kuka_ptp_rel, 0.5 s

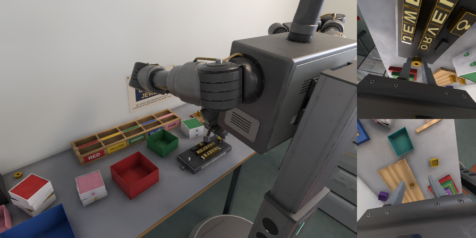R joints 111 69 -119 122 -78 2 -124, 396 -448 192, 0 0 -100, -100 8 0, 60. L joints 75 7 -120 128 -39 -45 -73, 280 -31 56, 7 -49 -87, 99 15 0, 26. Torso joints 793. Base. Camera -267 629 703, 67 -49 -55, -57 -82 4

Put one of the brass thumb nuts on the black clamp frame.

R: PTP_REL {A1 -0.02, A2 -0.05, A3 -0.01, A4 -0.06, A5 0.02, A6 0.01, A7 -0.01}
L: PTP_REL {A1 -0.69, A2 0.45, A3 -0.07, A4 -0.56, A5 0.62, A6 0.02, A7 -1.37}
L: GRIP(0.0)
